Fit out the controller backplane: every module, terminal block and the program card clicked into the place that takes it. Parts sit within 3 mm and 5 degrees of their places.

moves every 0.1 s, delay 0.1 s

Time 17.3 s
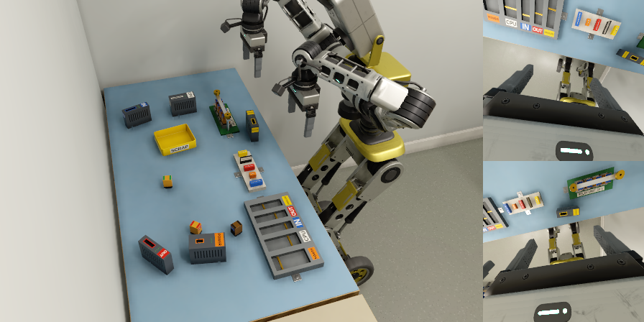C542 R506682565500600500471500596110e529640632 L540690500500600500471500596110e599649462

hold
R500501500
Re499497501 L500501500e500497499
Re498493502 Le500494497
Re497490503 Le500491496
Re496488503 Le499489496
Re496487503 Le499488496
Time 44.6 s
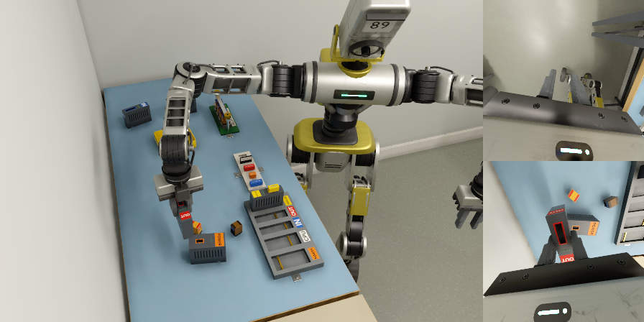C542 R462713437499600499596501530027e460658509 L646723432500600500400500506029e694659485

R556501526501543499500
R556500526500543499500e499494508
R555500526500543499500e502491503
R556500526501543499500e505488497
R556501527501543499500
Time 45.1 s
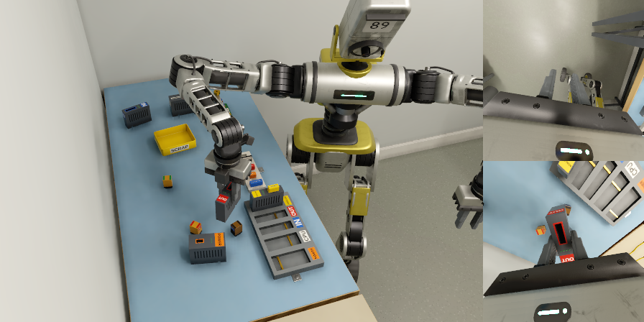C542 R492713451499600499587500451027e459656515 L646723432500600500400500506029e694659485

R555502526501542500500
R547515522501536499500e510493483
R537531517500529499500e507507479
R522542510500517499500e503518480
R508546504501506499500
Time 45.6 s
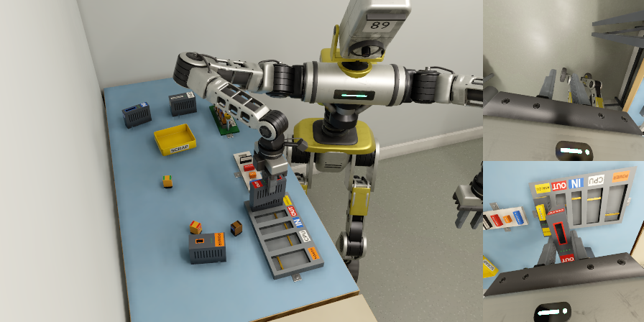C542 R518719463499600499534500406027e463652508 L646723432500600500400500506029e694659485

R502537501
R500522500e500512494
R500511500e498511498
R500505500e499507499
R500502500e499503500
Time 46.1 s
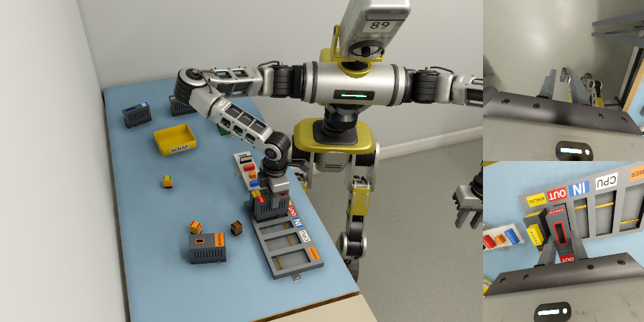C542 R520736464500600500529500404027e463661502 L646723432500600500400500506029e694659485

Re499502500
hold
hold
R500501499
R500504499
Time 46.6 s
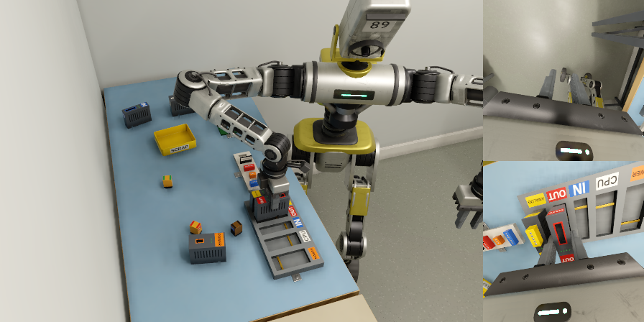C542 R520737464500600500529500404027e463662502 L646723432500600500400500506029e694659485

R500506499
R500506500
R501509500
R500513500
R500516500
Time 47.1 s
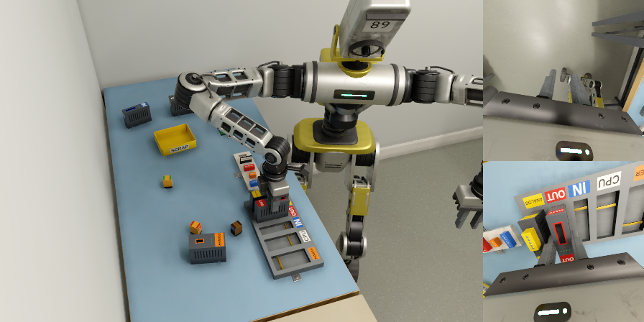C542 R520740464500600500529500404027e463663501 L646723432500600500400500506029e694659485

R499519500
R499516500
R499514500
R499507500
R499500500
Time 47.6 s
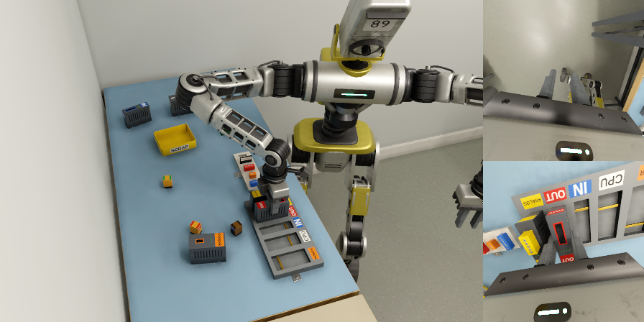C542 R520742464500600500529500404027e463664501 L646723432500600500400500506029e694659485

R500498500
hold
hold
hold
R500499500500500500510
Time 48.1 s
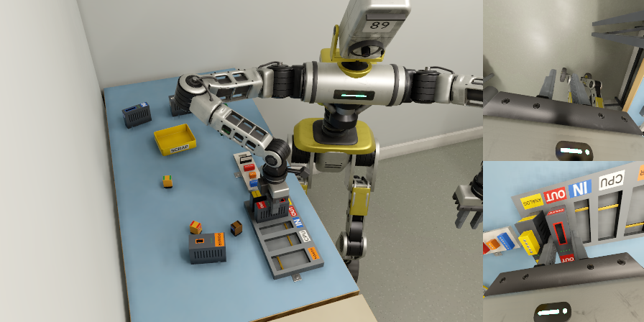C542 R520742464500600500529500404027e463664501 L646723432500600500400500506029e694659485

R500500500500500500506
hold
hold
hold
hold
hold
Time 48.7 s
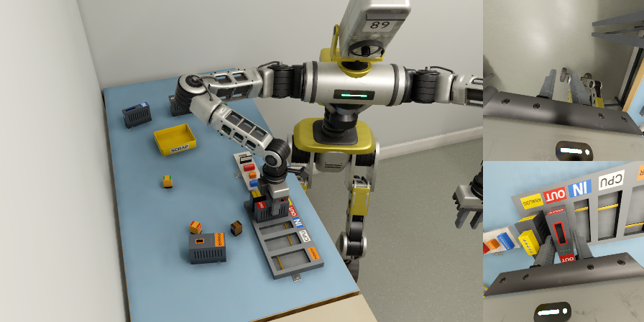C542 R520741464500600500529500404033e463664501 L646723432500600500400500506029e694659485

hold
hold
R500476500
R497455498e497483513
R487459491500502500500
R474473482500504500500
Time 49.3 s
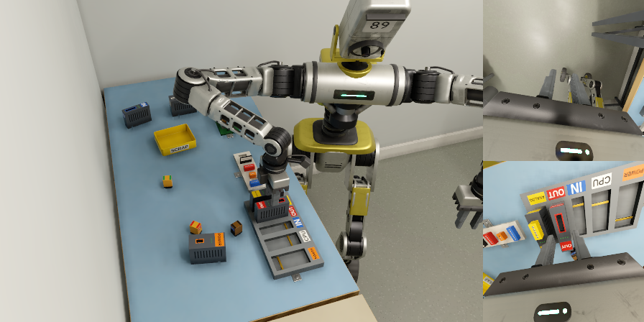C542 R519729463500600499529500404033e462660504 L646723432500600500400500506029e694659485

R461485472500505499500
R453494466500506500539
R450498464500506500500
R449500464500506500500
R449503464500507501500e504500491
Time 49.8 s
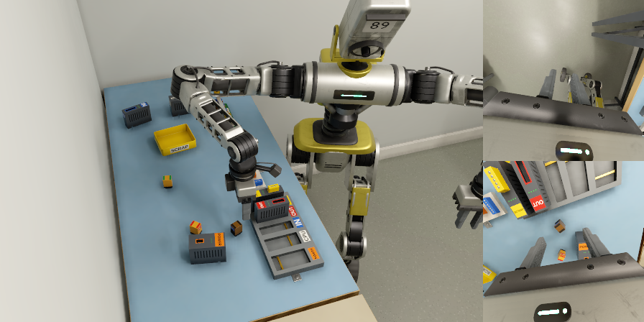C542 R496723446501600500519500402072e459662509 L646723432500600500400500506029e694659485

R451506465500507501500e507499486
R460512470500505501500
R471519479499503501500
R485518489499502501500
R496514496
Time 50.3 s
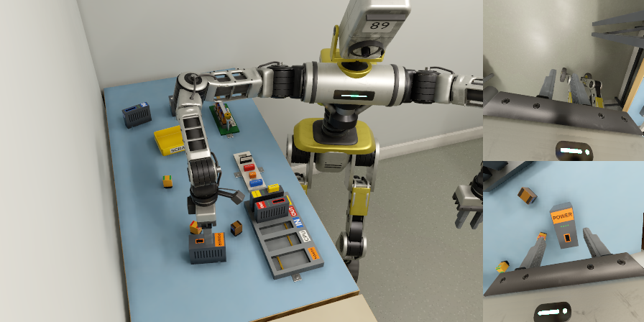C542 R474729432501600500509500400072e462663502 L646723432500600500400500506029e694659485

R500508499
R500505500
hold
R500501500
hold
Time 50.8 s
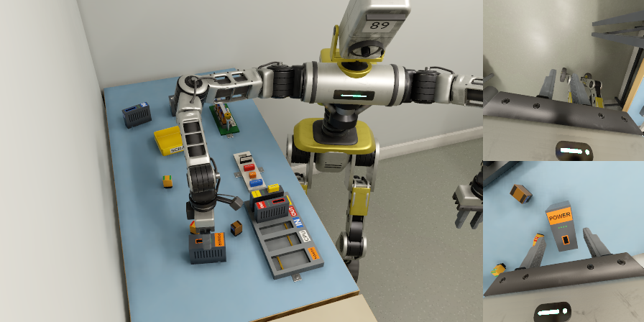C542 R474732431500600500509500400072e463665501 L646723432500600500400500506029e694659485

hold
R500513500
R500525500
R499527500
R500522500
R500512500
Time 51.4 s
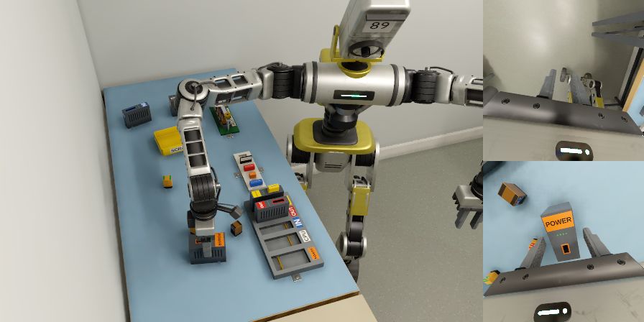C542 R474742431500600500509500400072e463668500 L646723432500600500400500506029e694659485

hold
R500500500
R500500500500500500460
R500500500500500500460
R500500500500500500460
R501500500500500500490
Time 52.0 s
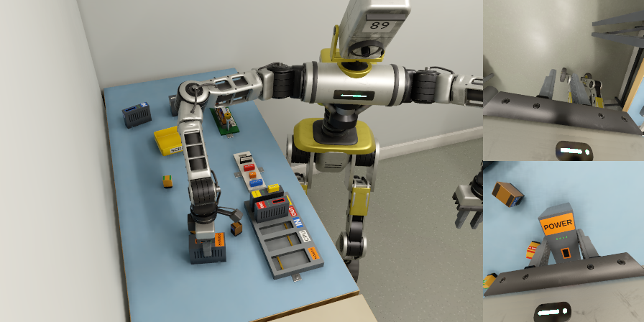C542 R474744431500600500509500400047e463669500 L646723432500600500400500506029e694659485

R501500500500500500490
R500500500500500500490
R500500500
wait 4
R500483500
R500464500500499500500
R503447499500496500500e500481507
R506441499500491500500e502479505
